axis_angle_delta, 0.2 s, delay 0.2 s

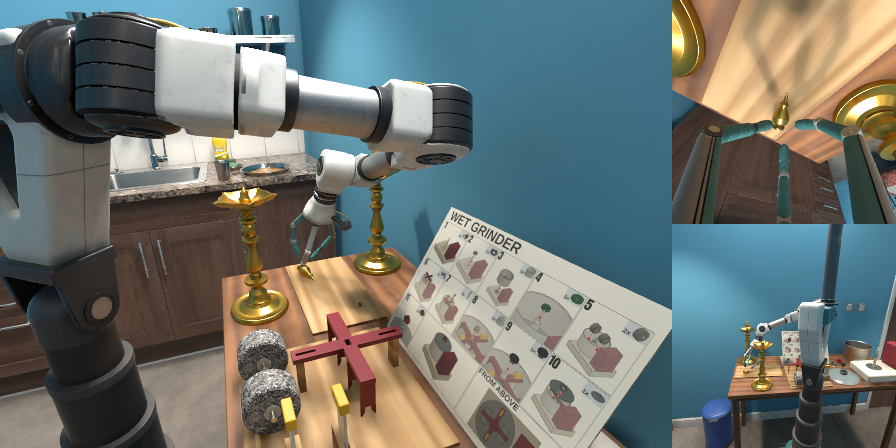R 529 -140 74, 13 41 -90, -74 65 18, 39, tips 0 -26 199, 22 13 199, -22 13 199. Base. Camera -297 -559 509, 87 34 -35, 34 -94 -5

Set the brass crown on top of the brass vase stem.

position: -0.7 -1.9 0.2; rotation: 0.88 -0.27 -0.40 25.9; gripper: 3.9; thumb: 0.0 0.0 0.0; index: 0.0 0.0 0.0; middle: 0.0 0.0 0.0
base: 0.0 0.0 0.0
